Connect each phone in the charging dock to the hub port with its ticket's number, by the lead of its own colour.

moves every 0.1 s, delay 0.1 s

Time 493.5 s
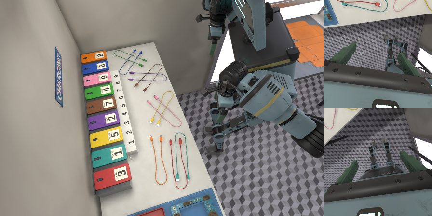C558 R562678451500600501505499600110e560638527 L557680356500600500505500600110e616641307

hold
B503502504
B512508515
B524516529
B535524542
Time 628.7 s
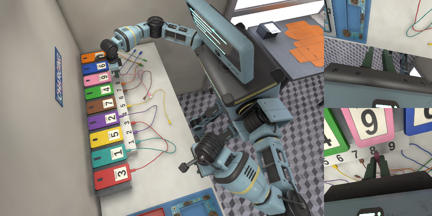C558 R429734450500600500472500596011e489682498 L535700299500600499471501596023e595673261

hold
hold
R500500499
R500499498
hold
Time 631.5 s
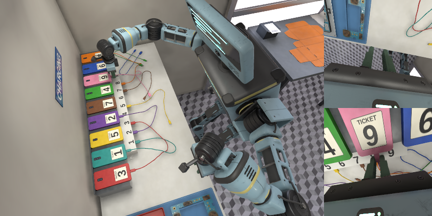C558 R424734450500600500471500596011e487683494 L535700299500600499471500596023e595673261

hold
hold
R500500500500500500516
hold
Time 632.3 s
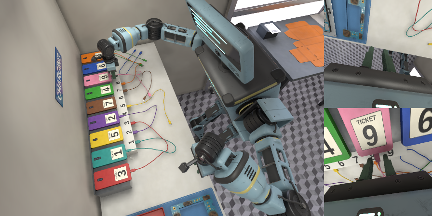C558 R425734450500600500471500596027e488683495 L535700299500600499471500596023e595673261

R517480495500488500500e505487510
R533491488500473500500
R542503483500463500500
R544511482500460500500
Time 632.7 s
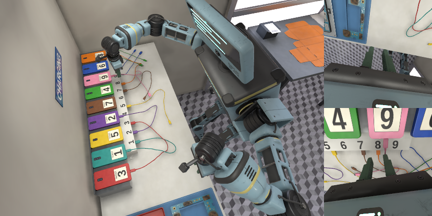C558 R435728446500600500445500583027e490679499 L535700299500600499471500596023e595673261

R543511481500460500500
R544512481500460500500e504503508
R544512481500460500500
R544512481500460500500
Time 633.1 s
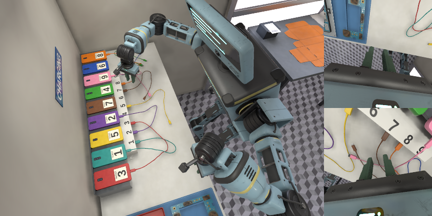C558 R454733438500600500407500536027e492682505 L535700299500600499471500596023e595673261

R544513481500460500500
R544513481500460500500
R538514483500466500500e497503495
R527517488500475500500
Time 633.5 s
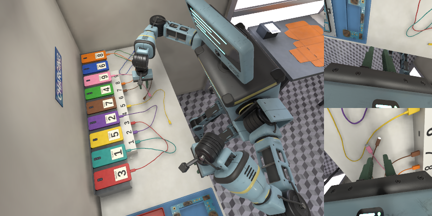C558 R473739429499600500403499476027e492685505 L535700299500600499471500596023e595673261

R516514493500485499500
R507507497500494499500
hold
hold
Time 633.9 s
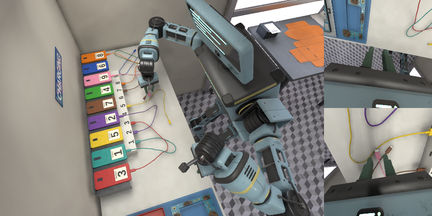C558 R479744427500600500409500458027e491686503 L535700299500600499471500596023e595674261

hold
hold
R499500500
hold
R499500500
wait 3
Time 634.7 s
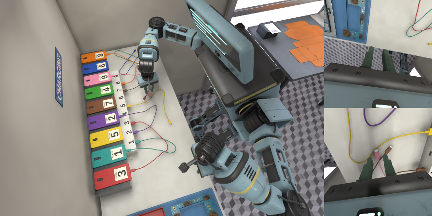C558 R479744427500600500409500458027e491686503 L535700299500600499471500596023e595674261

R500506502500491500503
R499513504500481500500
R499518506500474500500
R499521507500473501500
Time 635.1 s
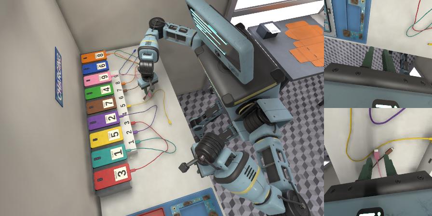C558 R479747428500600500419500441030e492688504 L535700299500600499471500596023e595674261

R500523505500480501500
R500523503500488500500
R500517501500495500500e500504500
R500511501
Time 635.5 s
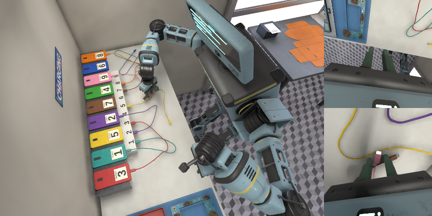C558 R479757430500600500437500422030e493692505 L535700299500600499471500596023e595674261

R500508500
hold
hold
R500504500
R500500500
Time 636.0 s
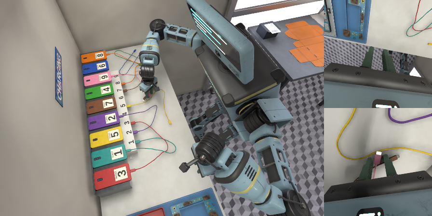C558 R479757430499600499438498422030e493692506 L535700299500600499471500596023e595674261

R501500500
R502501501
R502504501
R502508500
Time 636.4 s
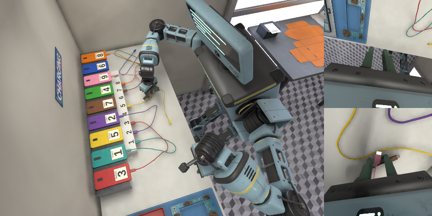C558 R479757430499600500437499422030e493692506 L535700299500600499471500596023e595674261

R502509500
hold
R502508501
hold
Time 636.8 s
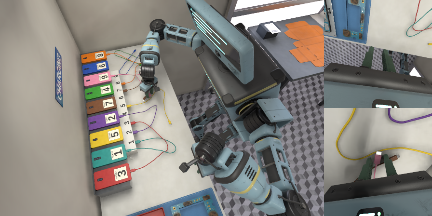C558 R479757430498600499437498422030e493692506 L535700299500600499471500596023e595674261

R502507501
R502503501
R502498501
R502497501
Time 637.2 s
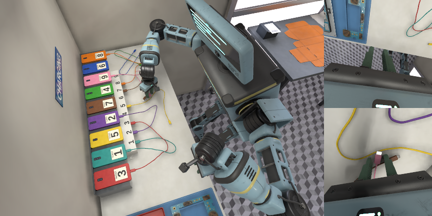C558 R479757430499600499437499422030e493692506 L535700299500600499471500596023e595674261

hold
hold
hold
R500504499500500500497
R500507499
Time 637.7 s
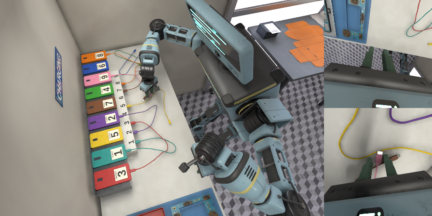C558 R479756430500600500437500422030e493692506 L535700299500600499471500596023e595674261

R500507500
R500505500
hold
hold
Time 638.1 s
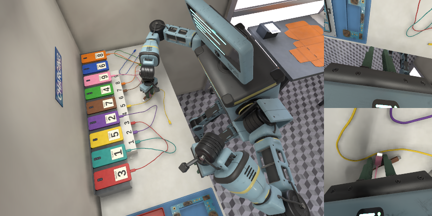C558 R479759430500600500437500422027e493693505 L535700299500600499471500596023e595674261

hold
R499502501500507500500
R498501501500514500500
R498501501499517499500
R499501500499516499500
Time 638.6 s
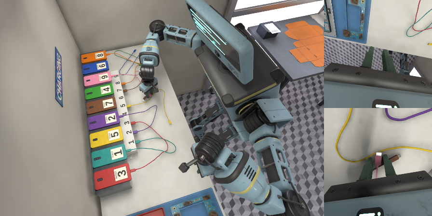C558 R479759430500600501430500429027e493693505 L535700299500600499471500596023e595674261

R500501500500510500500
hold
hold
R500501500499500500473
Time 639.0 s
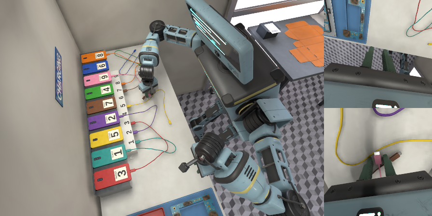C558 R478759430500600500420500440027e493694505 L535700299500600499471500596023e595674261

hold
hold
hold
hold
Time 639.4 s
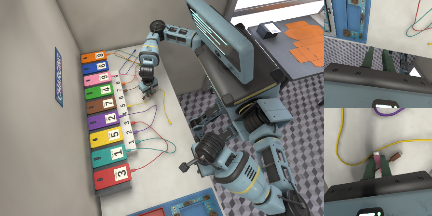C558 R479759430500600500420500440015e493694506 L535700299500600499471500596023e595674261

hold
R499487499e499489499
R499471500500502500500e500484502
R500459507500510500500e504482508
R499454514500519500500e507481511
